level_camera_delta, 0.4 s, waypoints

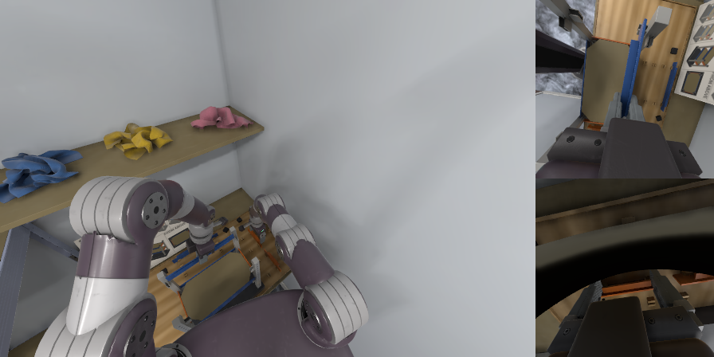R -59 951 522, -2 100 -2, 62 -1 -78, 85. L -239 655 270, -20 97 -16, -62 0 79, 15. Base. Camera 988, 0 69 72, 100 0 0

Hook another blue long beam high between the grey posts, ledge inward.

R499500500500500501490 L498505503501500501485 B500500500
